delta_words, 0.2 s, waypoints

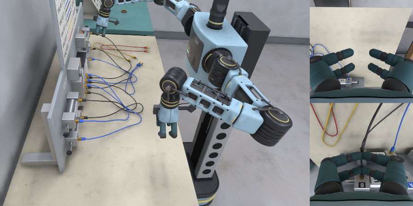R -254 706 1385, -22 98 -2, 12 0 -99, 0, tips 19 -5 109, 19 6 109, -19 5 109, -19 -5 109. L 102 651 609, 0 100 0, 12 0 -99, 28, tips 19 22 109, 19 -22 109, -19 -22 109, -19 22 109. Base. Camera 842, 7 65 76, 99 -11 0

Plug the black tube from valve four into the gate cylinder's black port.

R right 1 up 5 tipaway 0 open 22t500482501i500518501m500519502r500481502 L right 0 close 1t500500500i500500500m500500500r500500500 B500500500
